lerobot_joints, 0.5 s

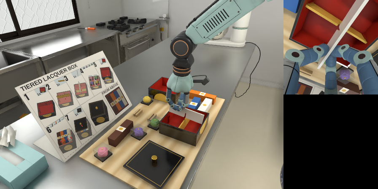R joints 9 12 110 -2 45 -86, 429 -79 115, 5 -6 -100, 20 98 -5, 1, tips 0 -11 146, 6 4 145, -6 4 146. Torso joints 193. Base. Camera 317 577 553, 32 -80 -50, -94 -35 -4
{"j1.pos": 8.6, "j2.pos": 12.1, "j3.pos": 109.5, "j4.pos": -1.9, "j5.pos": 44.9, "j6.pos": -85.7, "grip.pos": 1, "thumb_x.pos": 0.0, "thumb_y.pos": -11.2, "thumb_z.pos": 146.5, "index_x.pos": 5.5, "index_y.pos": 4.1, "index_z.pos": 145.5, "middle_x.pos": -5.8, "middle_y.pos": 3.9, "middle_z.pos": 146.0, "t1.pos": 193.2, "forward.pos": 0.0, "left.pos": 0.0, "turn_left.pos": 0.0}

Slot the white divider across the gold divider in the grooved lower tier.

{"j1.pos": 8.7, "j2.pos": 15.8, "j3.pos": 105.6, "j4.pos": -1.5, "j5.pos": 49.6, "j6.pos": -86.4, "grip.pos": 0, "thumb_x.pos": 0.0, "thumb_y.pos": -0.1, "thumb_z.pos": 141.0, "index_x.pos": -6.2, "index_y.pos": -3.8, "index_z.pos": 138.0, "middle_x.pos": 5.9, "middle_y.pos": -3.7, "middle_z.pos": 137.7, "t1.pos": 193.2, "forward.pos": -0.1, "left.pos": 0.0, "turn_left.pos": 0.0}
